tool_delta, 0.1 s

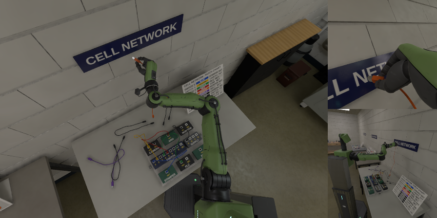R -112 604 544, -64 25 73, 51 -58 64, 1, tips 16 35 125, 16 56 126, 7 45 63, -11 43 56. Base. Camera 2116, 2 91 42, 100 -2 0

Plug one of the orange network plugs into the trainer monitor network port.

R488490512502491488499t501513496i502486495m500499500r500499500 B500500500
